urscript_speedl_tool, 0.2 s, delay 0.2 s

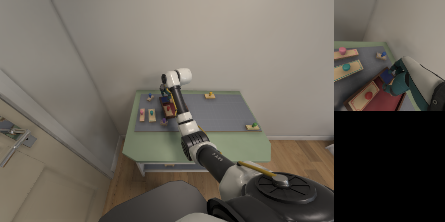R 4 531 574, 0 100 0, -61 1 79, 20, tips 15 22 124, 15 71 126, 6 43 72, -10 39 64, -21 39 57. Base. Camera 622, 2 76 65, 100 -2 0

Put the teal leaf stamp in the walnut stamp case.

speedl(in_tool([0.181, 0.003, 0.009, -0.04, 0.00, -0.60]), a=5)
rq_move(202)
set_thumb([0.000, 0.000, 0.000])
set_index([0.000, 0.000, 0.000])
set_middle([0.000, 0.000, 0.000])
set_ring([0.000, 0.005, 0.002])
set_little([0.000, 0.000, 0.000])
set_base([0.000, 0.000, 0.00])
